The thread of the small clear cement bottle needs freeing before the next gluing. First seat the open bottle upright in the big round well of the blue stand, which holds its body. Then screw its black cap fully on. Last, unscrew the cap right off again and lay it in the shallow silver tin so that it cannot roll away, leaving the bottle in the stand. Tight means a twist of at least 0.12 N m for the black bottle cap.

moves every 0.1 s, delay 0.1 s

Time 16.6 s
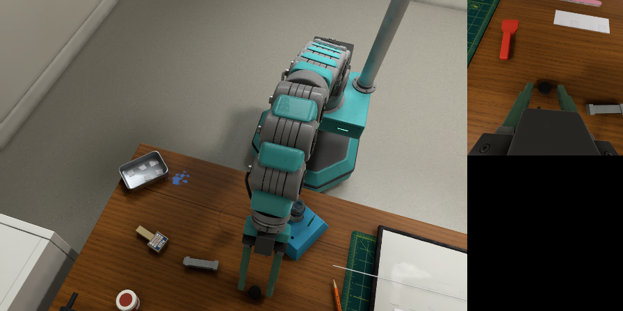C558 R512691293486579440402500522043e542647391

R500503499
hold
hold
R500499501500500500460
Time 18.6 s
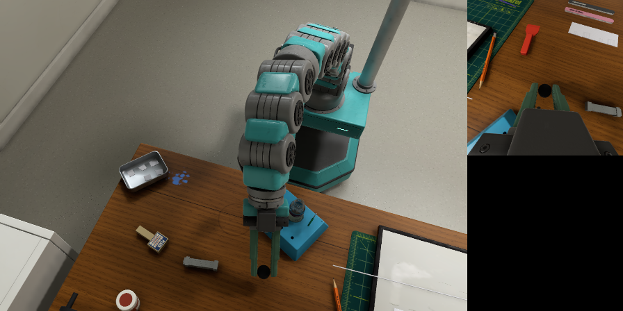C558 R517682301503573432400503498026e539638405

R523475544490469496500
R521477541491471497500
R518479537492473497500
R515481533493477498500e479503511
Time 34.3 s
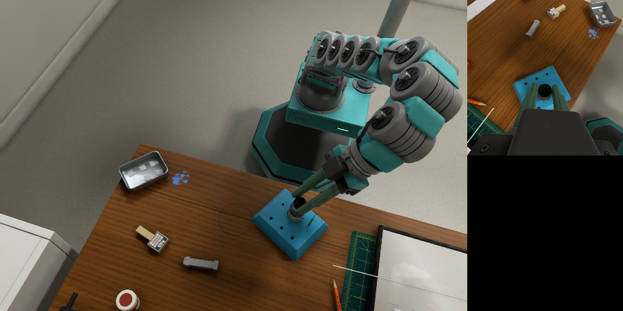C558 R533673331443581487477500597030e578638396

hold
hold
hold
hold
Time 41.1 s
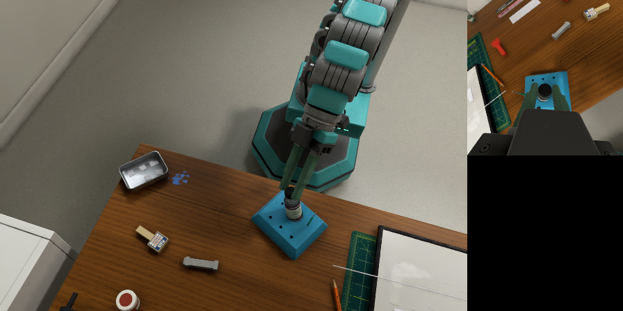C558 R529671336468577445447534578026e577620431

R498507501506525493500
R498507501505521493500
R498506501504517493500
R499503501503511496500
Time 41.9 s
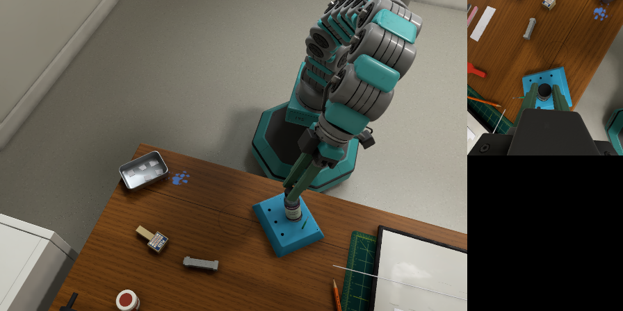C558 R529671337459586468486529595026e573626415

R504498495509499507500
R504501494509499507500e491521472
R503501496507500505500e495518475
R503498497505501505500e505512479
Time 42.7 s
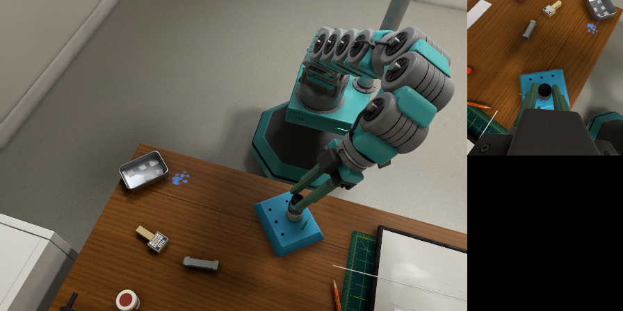C558 R532671333446583485483506598026e574636399

R503504498505500504508
hold
hold
hold
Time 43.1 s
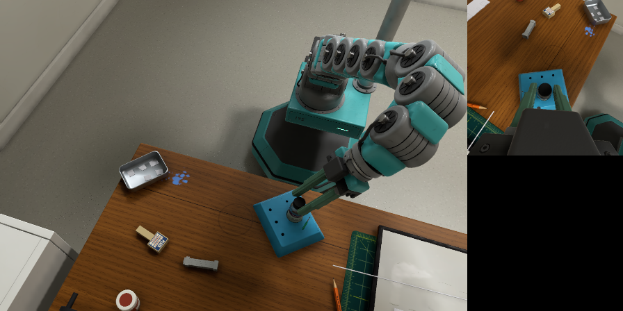C558 R533673332442581490483500599034e580637394

hold
hold
hold
hold
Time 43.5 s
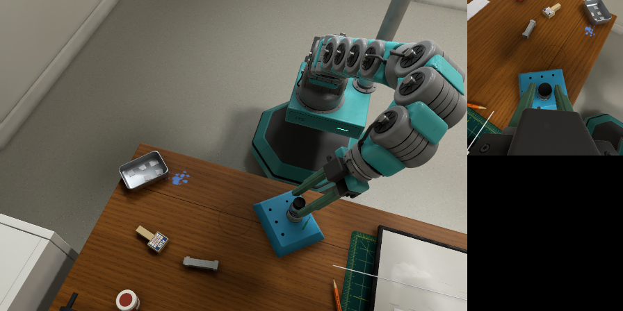C558 R534673332442581490483500599034e580637394

R499498501500500500466
hold
R499499501
hold
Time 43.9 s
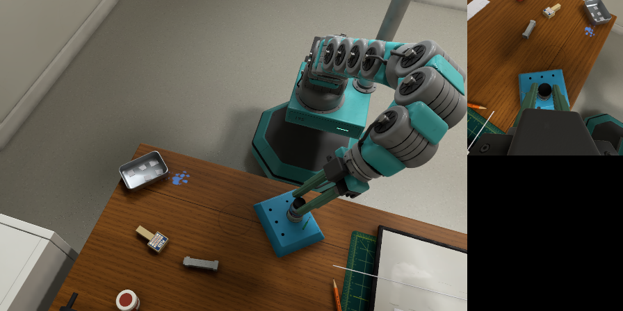C558 R533673331442581490483500599026e581637394

R498498502499500499500
R496495505495500496500
R494493508490500493500
R493492510487499491500
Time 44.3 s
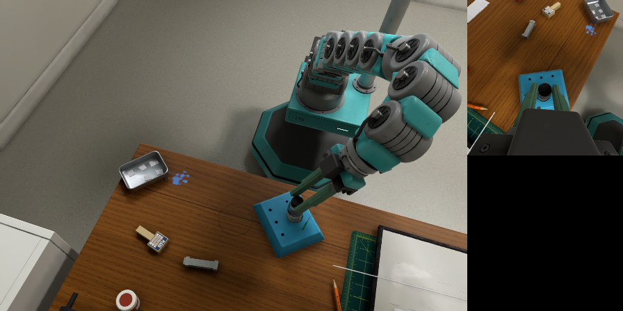C558 R532671333446583484483508598026e579631401

R493495510487499489500
R494497508488500490500
R496497507490500493500
R497499505494500495500
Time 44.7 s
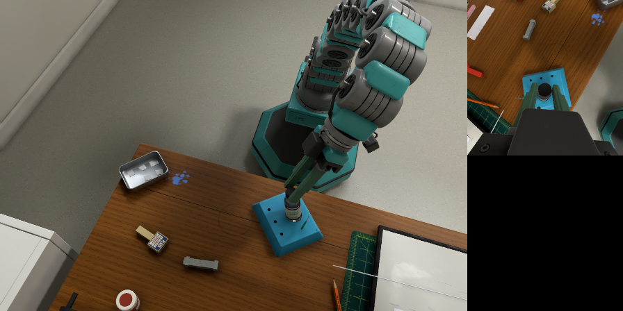C558 R529670336457585471485526596026e574623413

hold
R499502501499500499500
R498504501
R498504501
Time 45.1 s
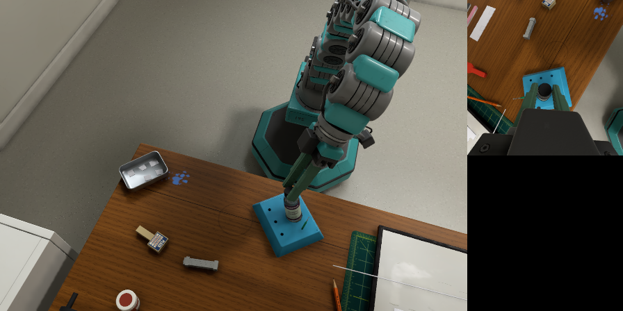C558 R529671337460585467486530594026e572621418

R498505500500498500500
R498505500499492502500
R498505499497485505500
R499505500496478507500
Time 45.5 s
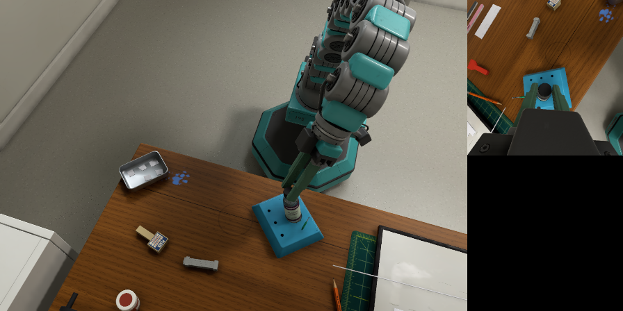C558 R529671336461584461478532592026e571620420

R500505500496472508500e482495534
R500505499495470508500e472498535
R500506499495471508500
R501506499496475507500
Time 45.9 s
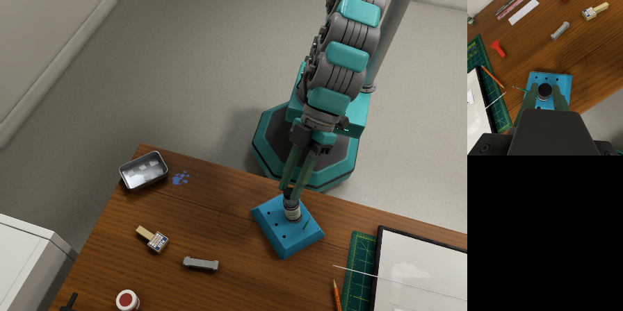C558 R529671336474573437436536568026e561618439

R501505500498481506500
R501502501500489504500
R500499501
R500496501
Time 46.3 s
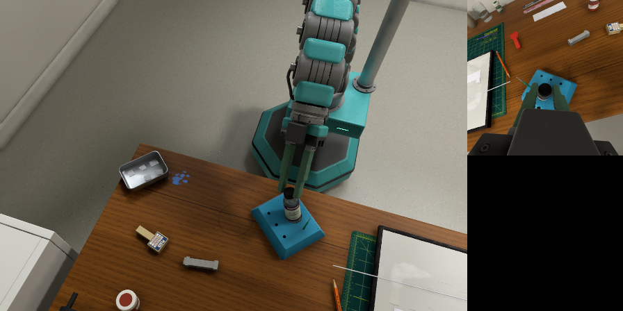C558 R529671336482570431423533554026e555619444

R501495500503500501500
R502496498506500504500
R504500495509500508500
R506502493511500510500
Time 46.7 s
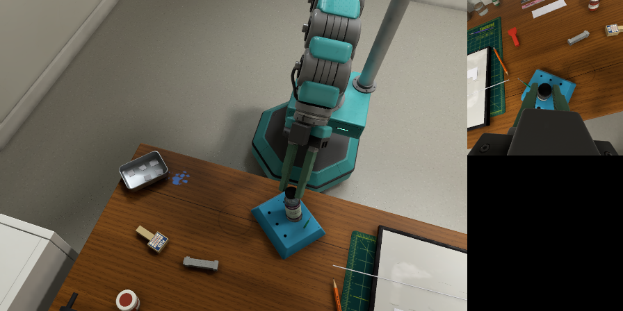C558 R530670335479574436421526556026e556618441

R507502493512500510500
R507505493511500509500
R506506493509500508500
R503504497506500504500
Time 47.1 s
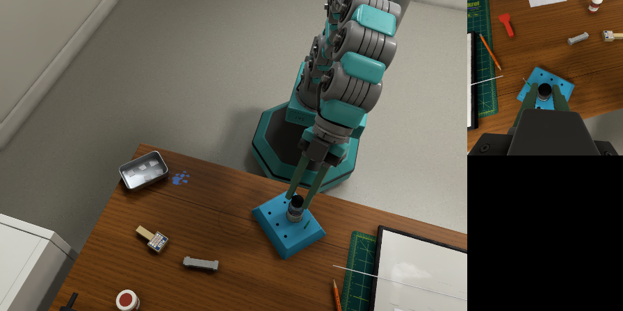C558 R533672331468580450419504559026e567619428

hold
R499500501500500500500
hold
hold
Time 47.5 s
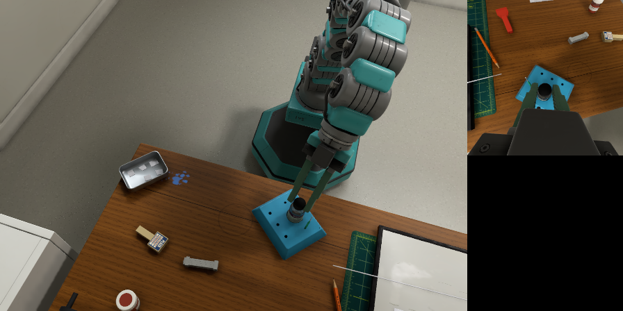C558 R534673331465581453419500559026e569620424

R498502501
R498505500
R498507499500496500500
R499507499500488500500
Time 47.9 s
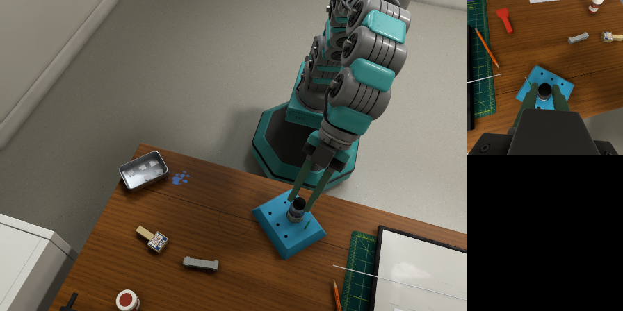C558 R534673331466580452418500558026e569620424

R499507499501480499500
R500507499501473499500
R501506499501466500500
R501506499501460500500
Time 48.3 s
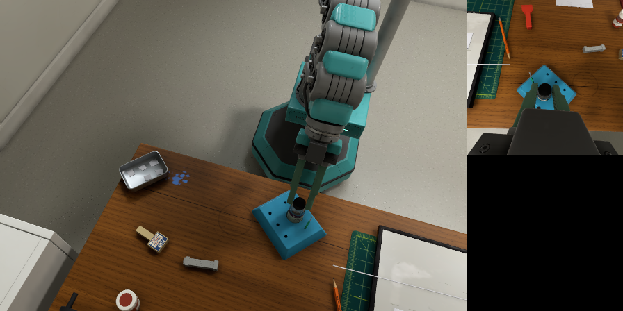C558 R534673331484580443404500528026e559620429

R501507499501458500500
R501507499501459500500
R502507500501463501500
R502507499501470501500e487515468
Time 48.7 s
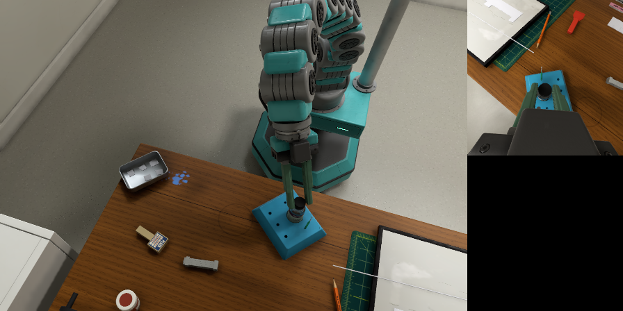C558 R535673331520580444405501467026e542628427

R501506499501475501500e487514467
R500506500501476500500e484520464
R501506499501480500500e483520470
R501503500500487500500e483511483
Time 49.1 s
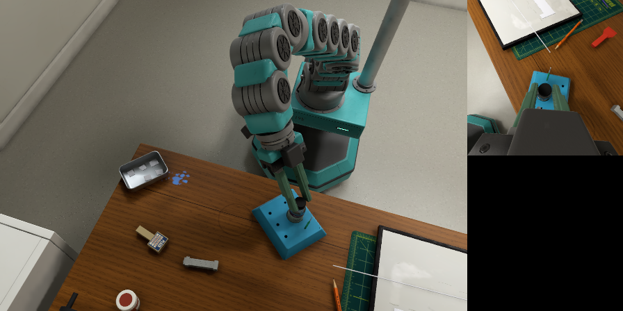C558 R535673331539581456425500434026e535637411

R500499500500494500510
R500499501500498500508
R500499501
hold
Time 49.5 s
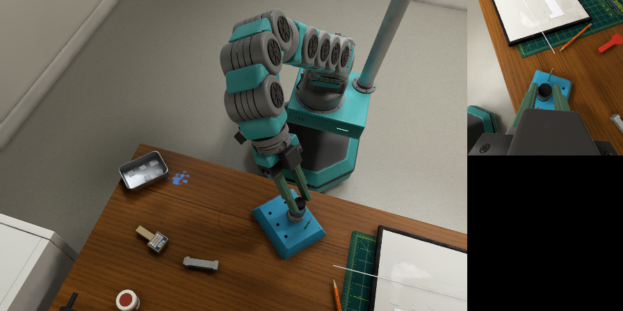C558 R535673331541581458429500430032e532638409

hold
hold
hold
hold
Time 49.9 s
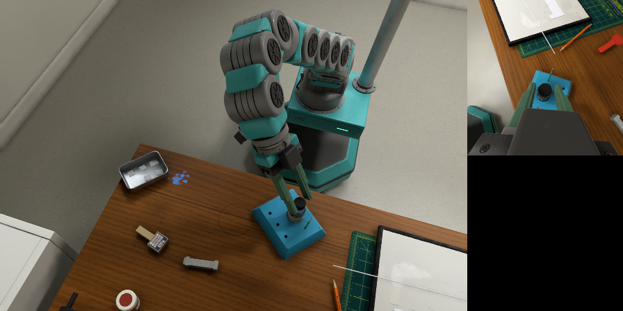C558 R535672331541581458429500430034e532638409

R499498500500509500500
R499498500500518500500
R500497501500524501500
R498500501500528501500e522479532
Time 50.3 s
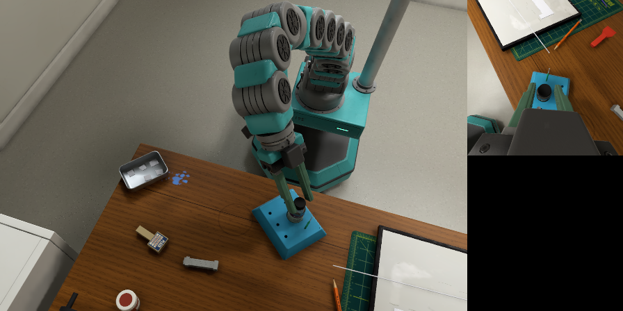C558 R535672330531581450415501448034e538629419

R498500501500532501500e524484530
R497527500503547498500e542487526
R502568494508563494500e559499514
R507610485514580488500e583511491
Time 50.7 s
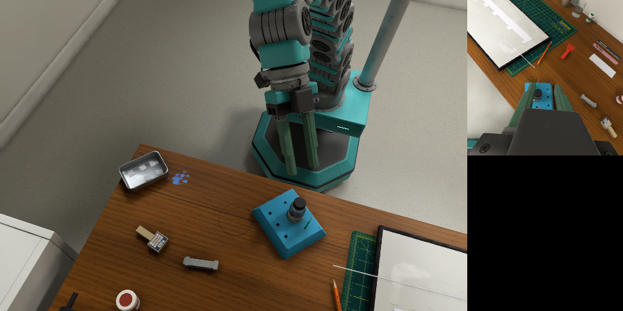C558 R531632338516568428408484465034e544613436

R512659471521595481500
R509703458524609473500e614543425
R506738450524621465500e611558397
R491749448522626463500e596571375
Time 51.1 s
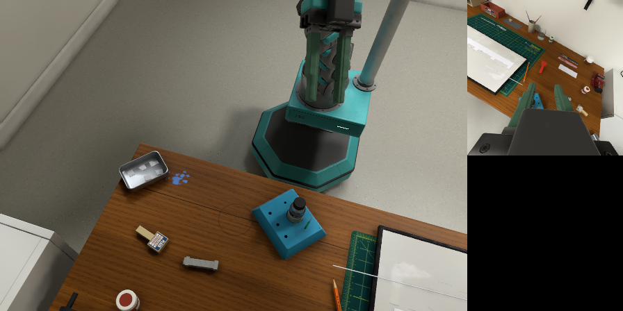C558 R537613343491562422401484499034e555607443

R483699469515618478500e576569383
R492635491510605493500e566564392
R502591497507592503500e561563396
R506561497505582507466e556562397
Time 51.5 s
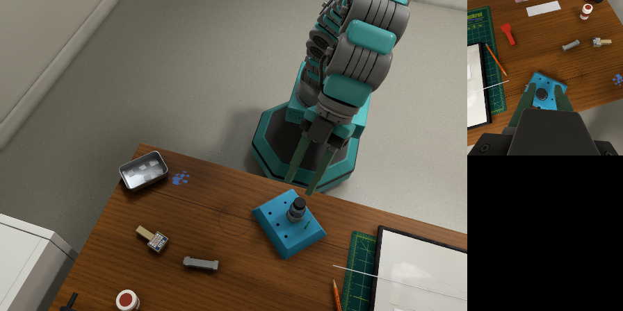C558 R531661332465584459431506572034e570622416

R508544497503567509500e551554411
Re544546432
R508518502499533508500
hold
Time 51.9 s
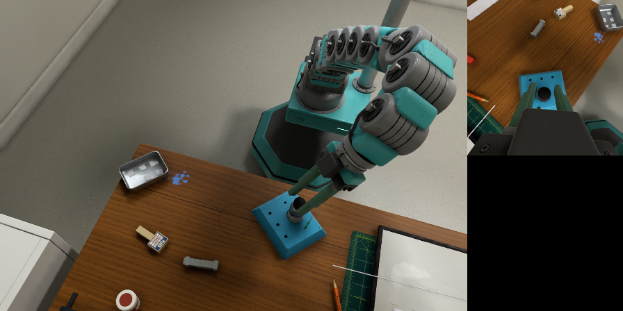C558 R533672331443581488480500598026e582635396

hold
R497500501
R498504500
R498507500500498500500
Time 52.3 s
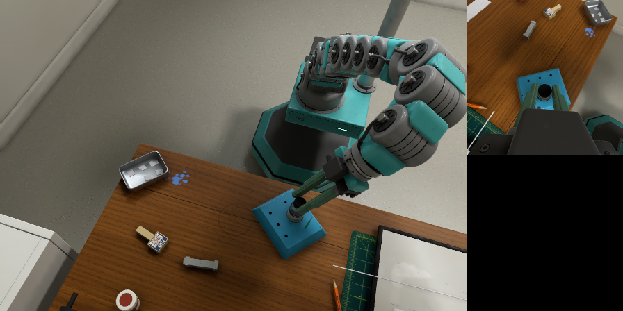C558 R533672331442581489482500598025e583635395

R498507500500491500500
R498507499501483499500
R499507498501475499500
R500507498501468499500
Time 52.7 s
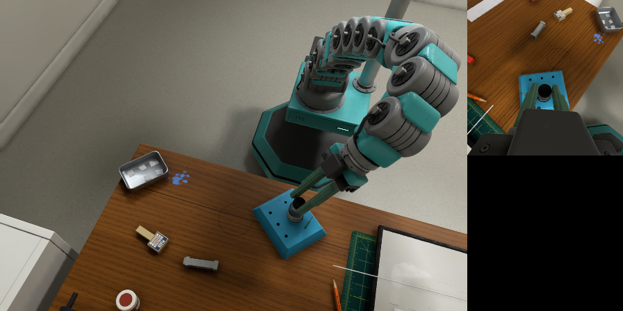C558 R533672331446580476460500592025e581627406

R500507499501461499500
R501507499501456499500
R502507499501454500500
R502507499502453500500
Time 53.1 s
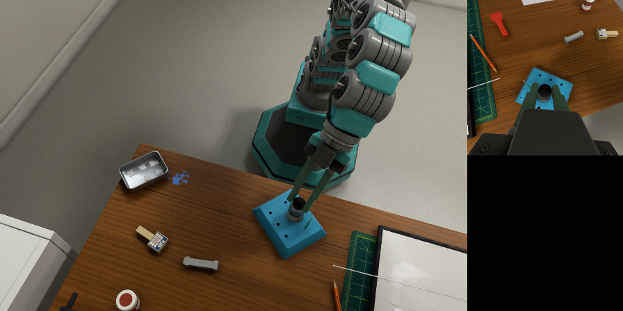C558 R533672331466580451418501558025e571621422

R502506498502453500500
R503506499502453501500
R502507499501456501500
R502508500501460500500
